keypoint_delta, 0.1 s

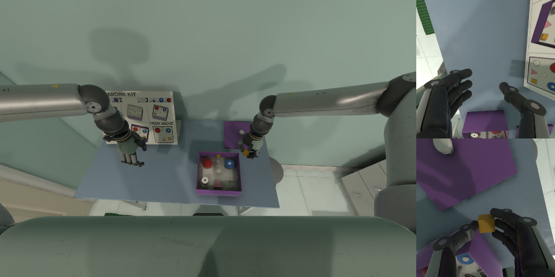R 199 651 356, -3 100 1, 91 4 -42, 26, tips 0 -20 144, 23 17 145, 0 23 147, -23 18 145. L -300 566 290, 1 100 -1, 21 0 98, 49, tips 0 34 145, 23 -33 146, 0 -33 147, -23 -33 147. Base. Head 0 56. Camera 1503, 0 83 56, 100 0 0

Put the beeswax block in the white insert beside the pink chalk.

R492454485506499486484499509t500506498i500500500m500492498r500498500 L500499500501500504499500495t500500500i500500500m500500500r500501500 B500500500
